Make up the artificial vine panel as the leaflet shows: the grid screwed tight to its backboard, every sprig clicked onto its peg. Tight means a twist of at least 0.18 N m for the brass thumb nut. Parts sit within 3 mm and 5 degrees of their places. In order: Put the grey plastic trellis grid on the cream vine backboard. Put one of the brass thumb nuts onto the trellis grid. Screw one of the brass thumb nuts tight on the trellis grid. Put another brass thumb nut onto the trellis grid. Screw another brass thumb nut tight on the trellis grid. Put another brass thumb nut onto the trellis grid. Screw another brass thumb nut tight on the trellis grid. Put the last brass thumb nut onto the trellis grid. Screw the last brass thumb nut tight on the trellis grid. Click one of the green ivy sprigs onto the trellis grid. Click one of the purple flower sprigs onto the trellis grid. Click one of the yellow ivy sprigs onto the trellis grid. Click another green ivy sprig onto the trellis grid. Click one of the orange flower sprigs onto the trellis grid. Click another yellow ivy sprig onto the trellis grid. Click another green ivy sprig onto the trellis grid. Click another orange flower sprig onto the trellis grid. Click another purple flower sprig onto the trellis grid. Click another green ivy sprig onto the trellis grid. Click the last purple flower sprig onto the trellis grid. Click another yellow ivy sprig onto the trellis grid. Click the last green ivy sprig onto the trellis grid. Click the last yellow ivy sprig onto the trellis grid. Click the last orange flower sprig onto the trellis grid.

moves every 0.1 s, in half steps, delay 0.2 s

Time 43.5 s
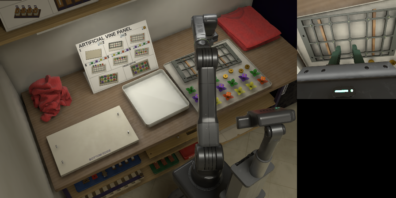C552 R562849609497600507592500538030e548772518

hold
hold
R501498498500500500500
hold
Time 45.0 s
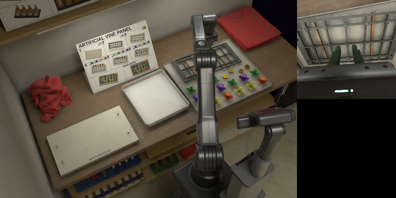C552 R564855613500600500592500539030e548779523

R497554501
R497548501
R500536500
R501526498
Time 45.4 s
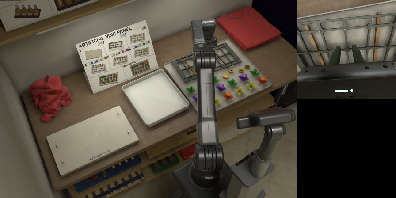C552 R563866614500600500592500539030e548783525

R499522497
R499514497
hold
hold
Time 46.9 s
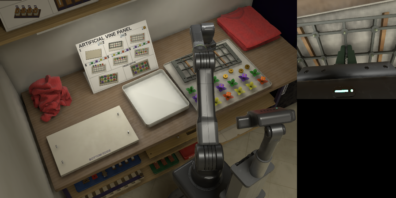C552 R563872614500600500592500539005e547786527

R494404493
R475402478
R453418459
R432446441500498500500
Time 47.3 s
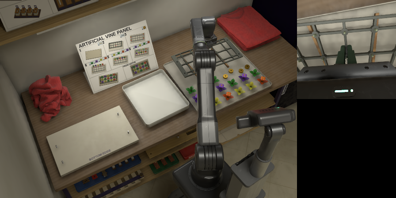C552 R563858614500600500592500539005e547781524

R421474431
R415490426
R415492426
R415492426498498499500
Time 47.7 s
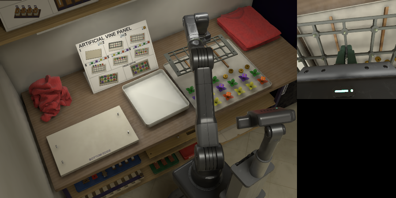C552 R550847603500600501592500540005e541766513

R413494425
R414494424
R416492424499498502500
R415492426
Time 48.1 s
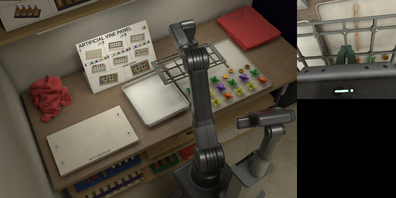C552 R531846588501600500591499541005e533755500

R415494426500498500500
R413494425
R415494426
R415494426499498502500
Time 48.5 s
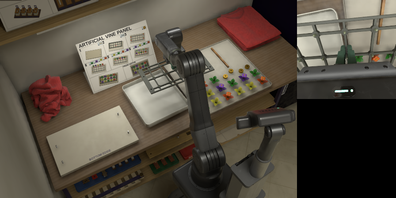C552 R513845572500600500591499541005e527748488

R415494426
R415492426
R415494426500498500500
R415494426
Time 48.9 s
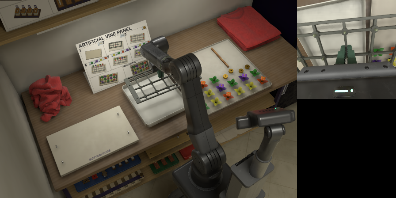C552 R495844557500600501591500542005e521744478

R415494426
R417494427497498501500
R416494429
R416494429
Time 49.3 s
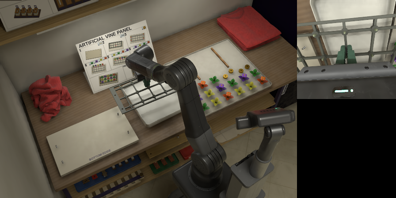C552 R476844541501600501590499543005e516741469

R417494427500498500500
R417494427
R417494427499498502500
R417494427
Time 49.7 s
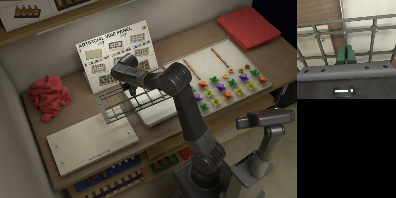C552 R458843526501600500590499544005e510741462

R417494427
R415494426500498500500
R417494427
R417494427499498502500
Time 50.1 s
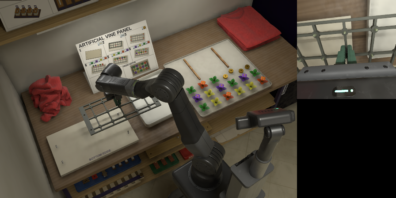C552 R439842510500600500590500544005e503743456

R418494430
R423494432
R431494440
R448494455500498500500
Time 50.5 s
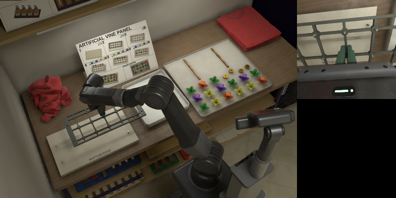C552 R421841495500600501589499545005e494746451

R469496471
R487496485
hold
hold
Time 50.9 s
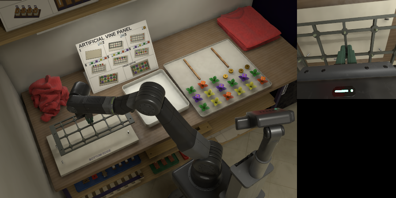C552 R409841485501600501589499546005e487750447

hold
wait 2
R506496501
hold
R505496502
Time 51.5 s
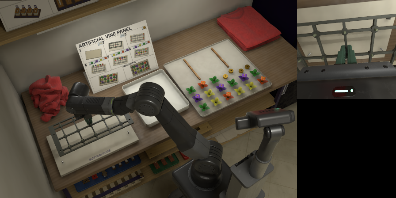C552 R408841484500600501589499546005e487750447

hold
hold
R496512498
R492532499
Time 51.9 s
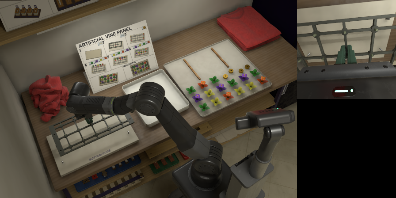C552 R408841485500600501589499546005e487750447

R485554500
R481564498
R486566498499502502500
R492560499
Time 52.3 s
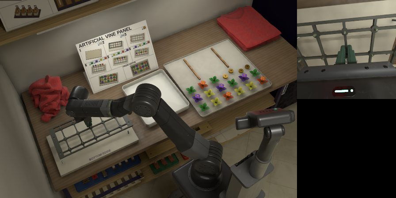C552 R406850485501600501589499546005e483753448

R498544499
R503530499
R503512499
hold
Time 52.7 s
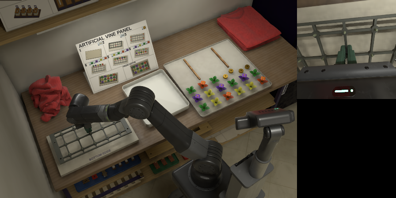C552 R404862485500600500589500545005e477758449

hold
R503504499
R502512501
R502514501498498499500
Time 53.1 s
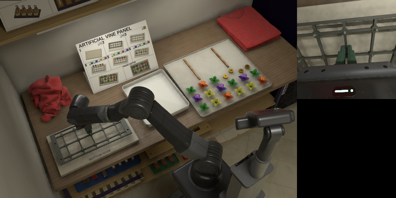C552 R404863485500600500589500545005e477758450

R503512499
R503504499500500500500
hold
R503496499
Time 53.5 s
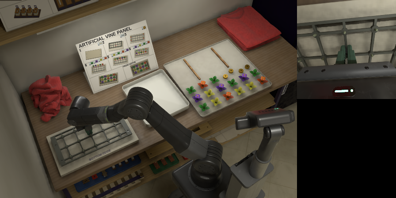C552 R404866485500600500589500546005e475760450

hold
R503498499
R503506499
R503514499
R503518499
R502516501500500500525
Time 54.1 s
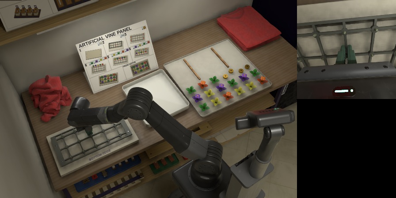C552 R403868485500600500589500546005e475760450

R502508501
hold
R504500500
hold
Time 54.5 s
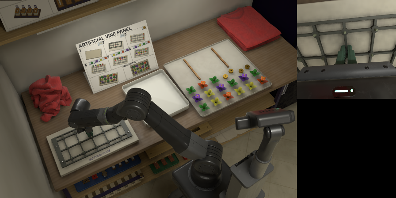C552 R403870485500600500589500546009e474761450

hold
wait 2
R503480499500500500511
R508462501
R527456512500504500500
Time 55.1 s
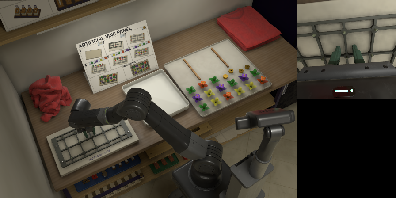C552 R404871485500600500589500546030e474761451

R554464527500508500500
R577478539500512500500
R591490546500514500500
R598496551500516500500
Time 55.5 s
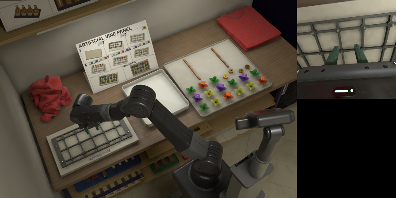C552 R409863488500600500590500543041e480756451

R598496551500516500500
R599494549500514500500
R599494549500514500500
R600496550501516498500
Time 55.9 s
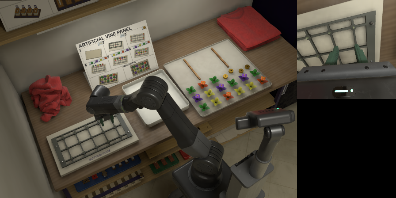C552 R429862498500600500594500533041e491749455

R599496549503516499500
R599496549503514499500
R599496549500514500500
R599496549500516500500
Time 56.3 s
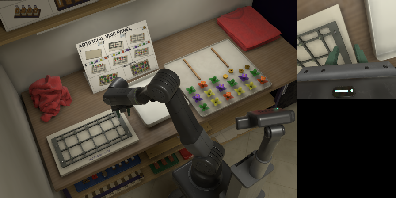C552 R450861509500600500598500522041e502744459

R599496549501516498500
R597496548501514498500
R596496550500514500500
R599496549500516500500
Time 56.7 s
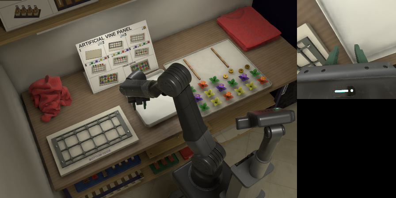C552 R471861519500600500599500511041e512741463

R599496549501516498500
R597496548501514498500
R596496550501514498500
R598496551501516498500
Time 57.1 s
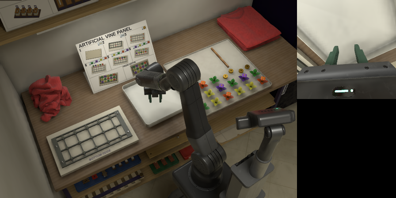C552 R491860530500600500600500500041e520740468

R597498548501516498500
R597498548500514500500
R596496550500514500500
R596496550501516498500
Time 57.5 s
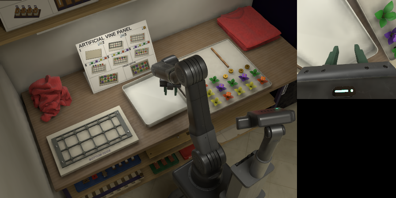C552 R512860541500600500599500489041e528740473

R597496548501516498500
R597496548501514498500
R597496548503514499500
R595496547501516498500
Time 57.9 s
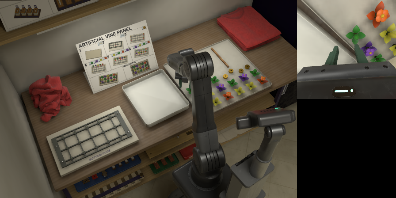C552 R533859552500600499597500478041e535742480

R597496548501516498500
R597496548501514498500
R597496548500514500500
R595496547500516500500
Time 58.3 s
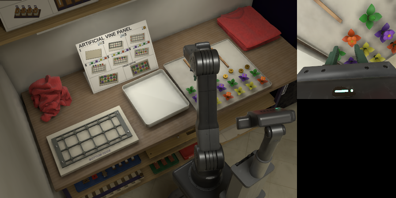C552 R554859563500600500594500467041e543746488

R593496547501516498500
R588496544503514499500
R577498539503512499500
R552506526
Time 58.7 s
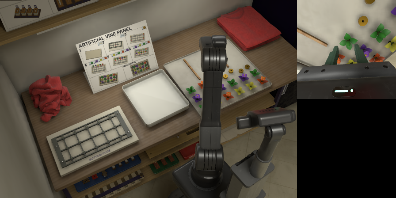C552 R574858574500600499590500456041e553752497

R524514511500504500500
R506510501
hold
hold
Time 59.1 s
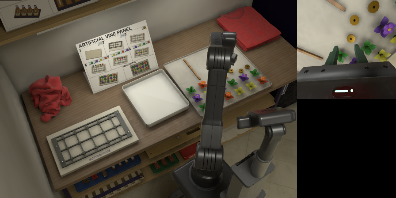C552 R586860580500600500587500451041e558757503

hold
hold
R497498497
R495498496
hold
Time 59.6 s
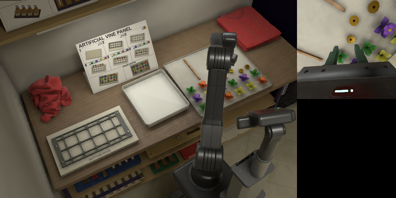C552 R586860580500600500587500451041e558757503

hold
hold
R512504497
R523514497
R523532497
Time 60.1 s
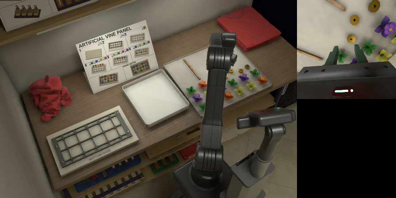C552 R586860580500600500587500451041e558757503

R514544498
R506544496501500498500
R502536496
R499528497
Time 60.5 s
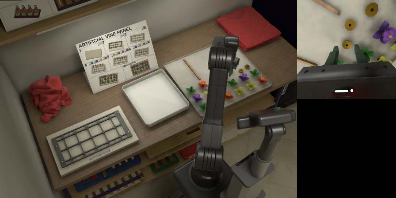C552 R590868580500600500587500451041e561760506

R499522497
R501512498
hold
R499498497
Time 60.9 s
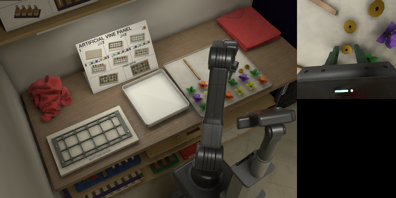C552 R590874579500600500587500451041e561762508

R499498497500500500478
hold
hold
hold
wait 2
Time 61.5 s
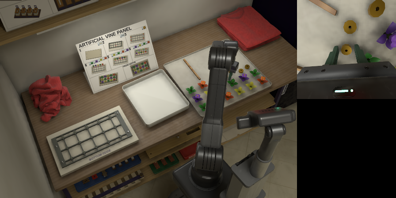C552 R590874579500600500587500451040e561763509

hold
R499496497500500500494
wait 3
R499480497
R497458497500498500500
R487438494500492500500
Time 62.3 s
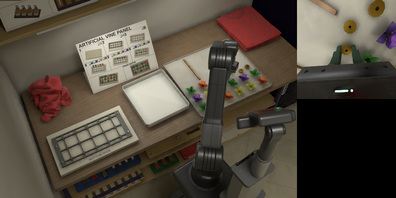C552 R590874579500600500587500451025e561763509

R471430487500482500500
R444442474500464500500
R418462463500446500500
R403482456500436500500
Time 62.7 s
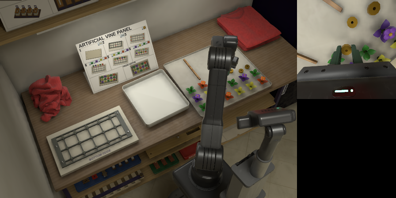C552 R587863578500600500590500457025e559757503

R400492455500434500500
R398498454500434500500
R398498454499432502500
R398496454499432502500
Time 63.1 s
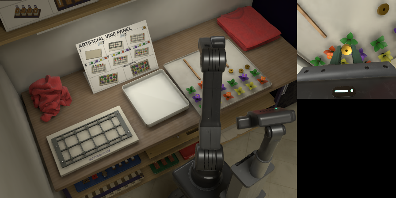C552 R568858570501600500600499499025e549749494

R398496454500434500500
R398498454500434500500
R398498454500432500500
R399496456499432502500
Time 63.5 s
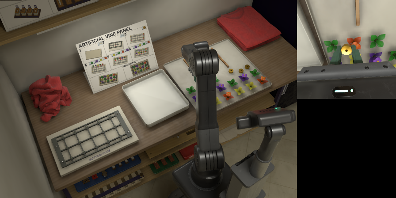C552 R546858561501600500588499548025e540744486

R400496455499434502500
R400498455500434500500
R398498454500432500500
R397498456499432502500
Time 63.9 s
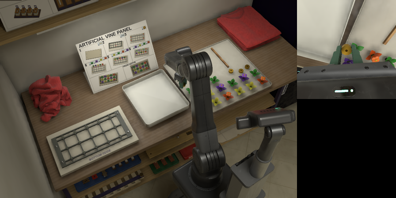C552 R524858552500600500554500584025e532742479

R400498455499434502500
R400498455500434500500
R399496456500434500500
R399496456499432502500
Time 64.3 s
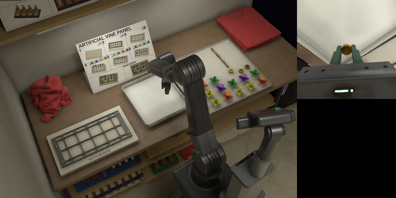C552 R502858542500600500506500600025e524741473

R400498455499432502500
R400498455499434502500
R399498456500434500500
R399498456500434500500
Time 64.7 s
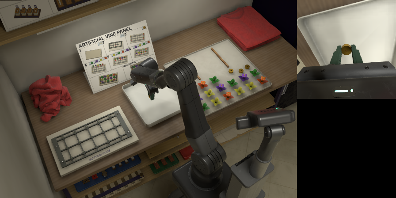C552 R480857533500600500457500590025e515742469

R400498455499434502500
R400498455499432502500
R403498456499434502500
R414506461500442500500
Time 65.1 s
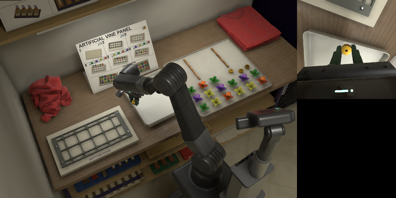C552 R461857525501600501423500564025e506744465

R431514469500454500500
R460522482499472502500
R485524493499488502500
R498514499
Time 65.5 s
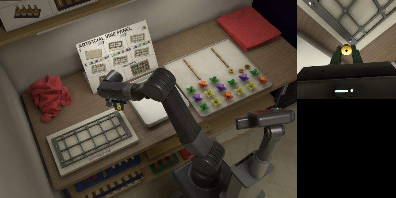C552 R439859516501600501402501519025e496748463

R503504499
hold
hold
hold
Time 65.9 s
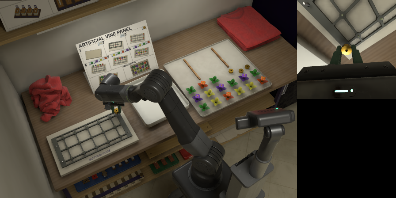C552 R437862515500600500401500514025e493750464

hold
R504498500
R506498501
hold
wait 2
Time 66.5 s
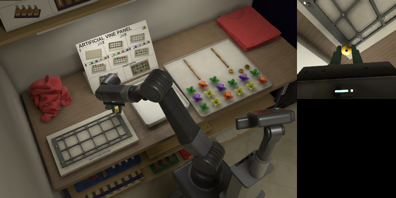C552 R438862515500600500401500514025e493750464

R502506501
R502512501
R502514501
R503512499
hold
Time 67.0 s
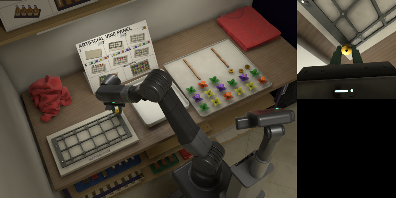C552 R438864515500600500401500514025e493751464

hold
hold
R503504499500516500500
R503512499500536500500
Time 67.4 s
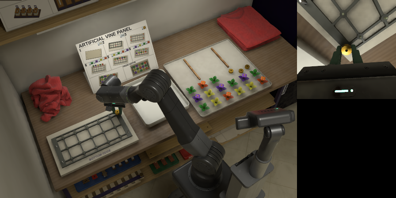C552 R438866515500600500401500514025e492751465

R503510499500568500500
R503502499500594500500
R503502499500608500500
R503502499500612500500
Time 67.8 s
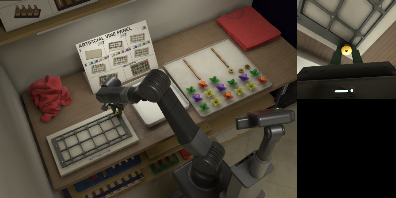C552 R438867515500600500413500549025e491752465

R503502499500612500500
R503502499502612501500
R503502499502612501500
R501500498500612500500
